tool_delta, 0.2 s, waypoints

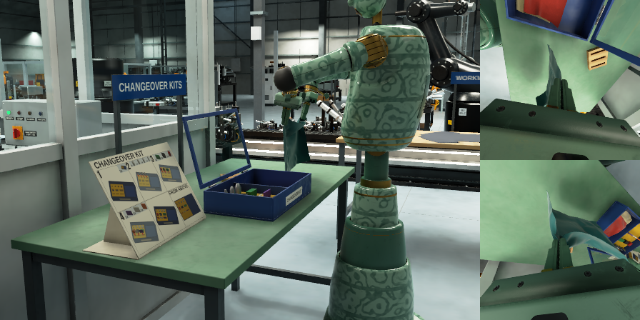R 306 214 2399, -28 94 -21, 30 -12 -95, 2. L 195 213 2150, -12 96 23, -91 -20 37, 2. Base. Camera 504, 0 17 98, 100 1 0

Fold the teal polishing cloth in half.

R500500500500500500498 L500500500500500500498
